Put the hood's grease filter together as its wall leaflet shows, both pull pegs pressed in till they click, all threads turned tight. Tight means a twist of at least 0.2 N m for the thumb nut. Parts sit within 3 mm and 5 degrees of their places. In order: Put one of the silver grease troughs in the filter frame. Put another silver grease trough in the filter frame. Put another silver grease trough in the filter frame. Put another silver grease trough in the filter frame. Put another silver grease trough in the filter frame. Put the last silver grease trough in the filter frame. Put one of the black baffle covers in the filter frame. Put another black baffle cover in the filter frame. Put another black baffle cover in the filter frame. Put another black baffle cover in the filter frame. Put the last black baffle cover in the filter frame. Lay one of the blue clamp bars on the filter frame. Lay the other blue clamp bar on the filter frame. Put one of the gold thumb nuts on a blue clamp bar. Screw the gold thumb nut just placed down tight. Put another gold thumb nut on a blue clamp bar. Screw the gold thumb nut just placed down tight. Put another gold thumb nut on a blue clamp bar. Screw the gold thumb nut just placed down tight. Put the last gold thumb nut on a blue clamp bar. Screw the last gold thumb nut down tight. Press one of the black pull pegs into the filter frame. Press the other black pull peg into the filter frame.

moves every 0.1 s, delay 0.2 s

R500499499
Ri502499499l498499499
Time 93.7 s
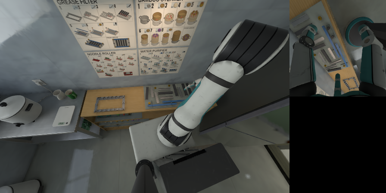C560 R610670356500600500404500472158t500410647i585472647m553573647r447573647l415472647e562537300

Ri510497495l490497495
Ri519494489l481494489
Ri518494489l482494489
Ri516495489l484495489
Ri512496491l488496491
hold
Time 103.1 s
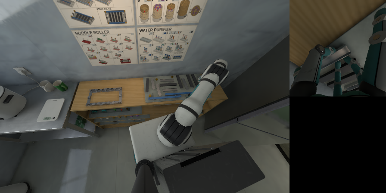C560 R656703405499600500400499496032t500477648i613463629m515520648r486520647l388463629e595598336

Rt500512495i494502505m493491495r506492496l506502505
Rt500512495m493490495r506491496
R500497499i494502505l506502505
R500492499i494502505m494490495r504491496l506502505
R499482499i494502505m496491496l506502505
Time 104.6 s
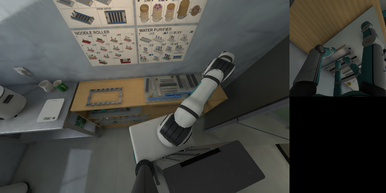C560 R656685405500600501400500496028t500477647i590471645m513518646r488518646l410471645e593587333

R499498499i499500500r502490496 B501504489
B503511472
B504517456
Rm499491497r502490496 B505521446
B506521445
B505518452
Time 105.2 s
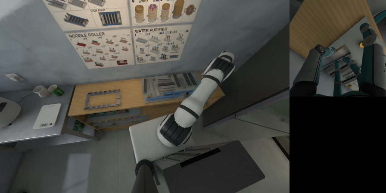C560 R656685405500600500400500496029t500477647i589471645m512518646r487518646l410471645e592587333

B503512467
hold
hold
hold
Rm500490496r501489496
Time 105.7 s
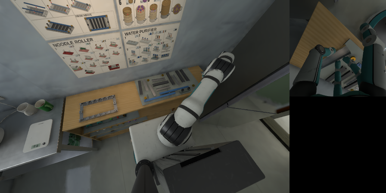C560 R657685405499600501400499496029t500477647i589471645m513518647r487518646l411471645e593587333

hold
hold
hold
R498499498
R490499496
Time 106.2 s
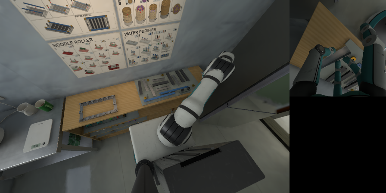C560 R656685405500600501400500496029t500477647i589471645m513518646r487518646l411471645e593587333

R479498493
R463497489500499500500
R450498484m500491497r500490496
R441498481500498500500
R437498480
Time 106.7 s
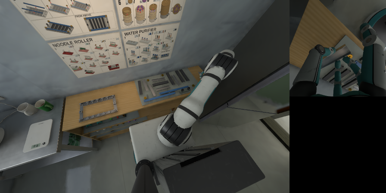C560 R647685402499600501400500495029t500477647i589471645m513518646r487518646l411471645e588578332

R435498479500498500500
R434499479
R434499479
R434499479499498501500m501491497
R435498479
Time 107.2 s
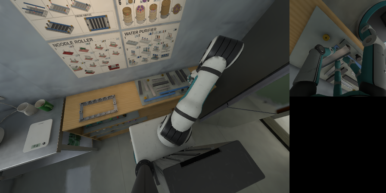C560 R614685393500600501400501492029t500477647i589471645m513518647r487518646l411471645e572557326

R435499479500498501500
R435499479
R435499479500499501500
R435499480500498501500
R435499480m502492498r500489496
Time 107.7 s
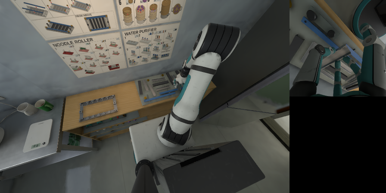C560 R576685382500600501401500489029t500477647i589471645m513518647r487518646l411471645e552543318

R435499480500498500500
R435499480
R435499480499498501500
R436499480
R436498480500499501500
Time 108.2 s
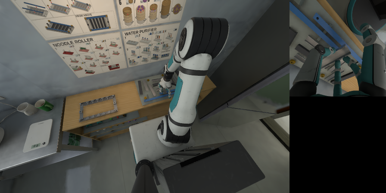C560 R541685371501600501401501486029t500477647i589471645m514518647r487518646l411471645e537538312

R435499480500498501500
R435499480
R435499481500498501500
R435499481
R435499481500498502500
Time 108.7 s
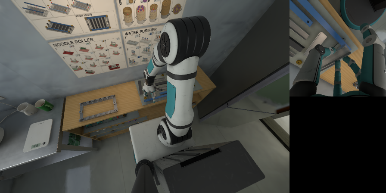C560 R506684361501600501401501483029t500477647i589471645m514518647r487518646l411471645e523537307

R435499481
R435499481499499501500
R435498481499498501500
R435498481
R435499481500498501500t499514493r499489496
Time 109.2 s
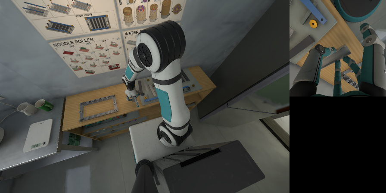C560 R471684351501600501402501480029t500477647i589471645m514518647r487518646l411471645e508540304

R435499480
R435499481499498501500
R435499481
R435499481500498501500
R435498481
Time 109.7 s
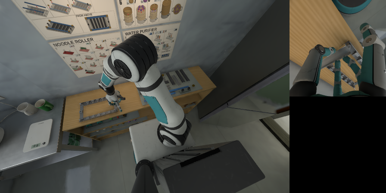C560 R436684341501600500403501477029t500477647i589471645m514518647r487518646l411471645e491548302

R435498480500499501500
R435499480500498501500
R436499480
R437499481500498501500
R439498481
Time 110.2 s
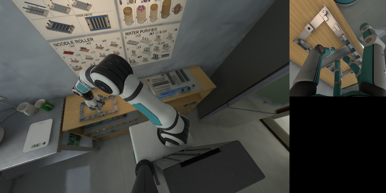C560 R404684332501600501403501475029t500477647i589471645m514518647r487518646l411471645e477559299

R443499482
R457499486500499502500
R472499491
R487497495
R497498498
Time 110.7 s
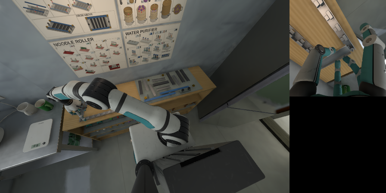C560 R372684323501600500404501472029t500477647i589471645m514518647r487518646l411471645e461582295

hold
hold
hold
hold
R502498500
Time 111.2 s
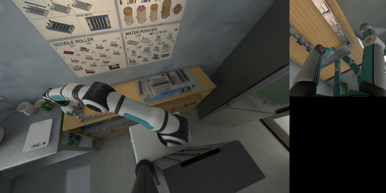C560 R369684322500600500404500472029t500477647i589471645m514518647r487518646l411471645e460582295

R503498501
hold
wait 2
R502508499500500497500
R504519499500501494500
R505529499499501492500
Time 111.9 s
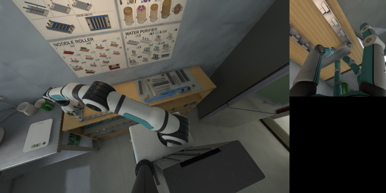C560 R370684323500600500404500472029t500477647i589471645m514518647r487518646l411471645e460584295

R504531499499501492500
R504525499500501494500
R503515499
R502506500498500500500
R501501500496500500500
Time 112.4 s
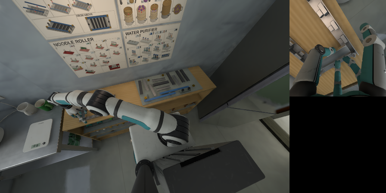C560 R371698322513599499404512474029t500477647i589471645m514518647r487518646l411471645e456599296

R499500500497497499500
R497499499498495500500
R499500499497497504500
R502499501496500506500
R503498504
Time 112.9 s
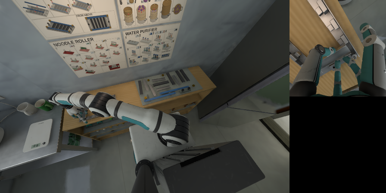C560 R370700322513599495405511469029t500477647i589471645m513518647r486517646l411471645e455603297

R501500504500501500500
R501503501504500498500
R502504500507500497500
R503503500506499498500
R502502500504499499500
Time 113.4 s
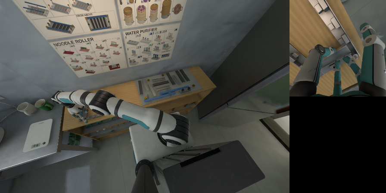C560 R370701324510599494405508470029t500477647i589471645m514518647r487517646l410471645e455602298

R500500500503501500500
R498500500503503501500
R499501500502502504500
R501502499501500506500
R503501498501499505500t499515492m501494498r499491496
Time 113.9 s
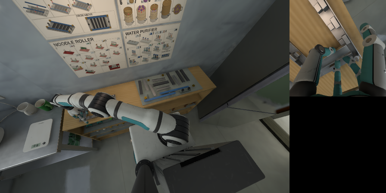C560 R370703323512599501405512472029t500476647i589471645m514517647r487517646l410471645e454603296

R504501497502499502500t499512495m501496499r500494498
Rt500504498m501498499r500497499
Rt500499500m501499500r500499500
Rt500499500m502500500r500500499
Rt500499500r499500500
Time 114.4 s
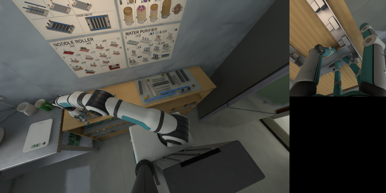C560 R371704323506600503404507472029t500476647i589471645m513518647r487518646l410471645e456596295

Rm503501501r499501500
R501499499t500497499i502499499m505503500r497503500l498499499
Rm506504501
Rm507505501r498502500
Rt500500501m508505501
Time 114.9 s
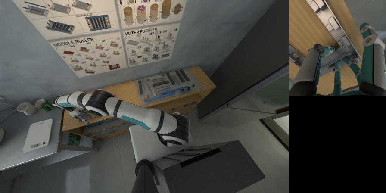C560 R371704323506600503404507472033t500472647i590471645m513518646r486519646l410471645e456596295

Rt500501501m508505502r498502501
R501494498t500501500m509505502
R502487498500499501500r497502501
R504474500499499503500m508503502r499501500
R509464503498498504500r500499500
